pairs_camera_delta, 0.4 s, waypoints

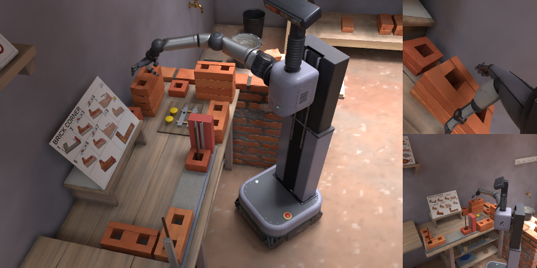R -299 -310 1866, 7 70 71, -99 -4 14, 81, tips 13 -29 92, 18 107 93, 3 107 94, -10 108 90. Base. Camera 1344, -7 -69 -72

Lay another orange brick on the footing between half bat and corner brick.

position x=+0 y=-20 z=+16 rotation rx=+1.5 ry=+4.5 rz=+4.6 thumb thumb_x=+0 thumb_y=+0 thumb_z=+0 middle middle_x=+0 middle_y=+1 middle_z=-1 ring ring_x=+0 ring_y=+0 ring_z=+0
